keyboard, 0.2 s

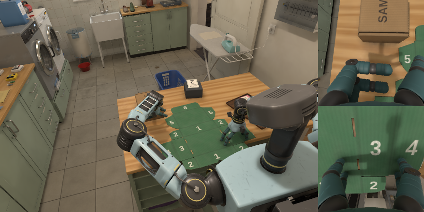R 349 848 751, 0 100 0, 96 0 28, 112, tips 19 -66 131, 19 66 131, -19 66 131, -19 -66 131. L -114 759 875, -22 88 42, 95 10 29, 54, tips 19 92 115, 19 21 85, -19 21 85, -19 93 115. Base. Camera 1756, -5 62 79, 100 8 0

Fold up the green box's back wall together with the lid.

R> d1 f1 s19 e2 L> f18 w2 i1 e1 l2 x1
